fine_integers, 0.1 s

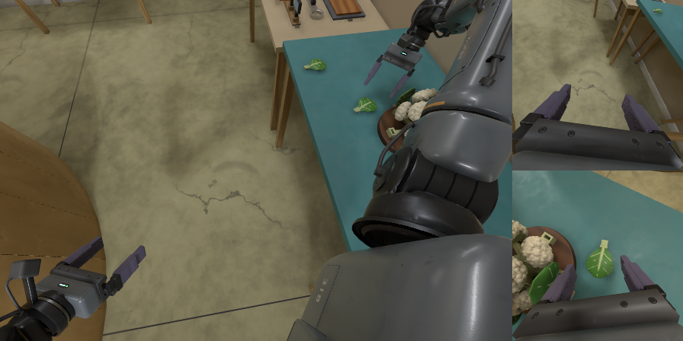R 104 -736 78, 7 52 -85, 99 -14 0, 81. L 463 69 126, 20 -72 -66, -94 -33 7, 94. Base. Camera 190 -52 609, 21 -36 -91, -87 -50 0
10420,-73611,7770,-20506,-17824,-5868,8074,46349,6870,12584,20317,-13947,8535,9400,0,0,0

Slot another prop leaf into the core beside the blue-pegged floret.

10477,-72640,5522,-20463,-17848,-5861,8074,46379,6897,12568,20318,-13949,8534,9400,-1,8,-1
